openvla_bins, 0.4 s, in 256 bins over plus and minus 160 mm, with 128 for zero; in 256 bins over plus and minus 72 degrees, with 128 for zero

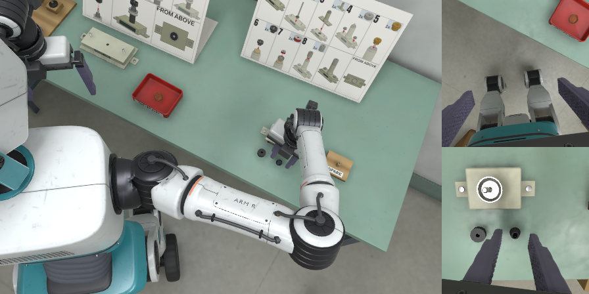R 178 35 1071, -6 35 94, 81 57 -16, 40. L -365 -128 834, -6 35 94, 99 -11 10, 128. Base. Camera 1044, 6 -35 -94

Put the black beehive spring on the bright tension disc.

127 134 143 128 128 128 64 128 128 128 128 128 128 255 128 128 128
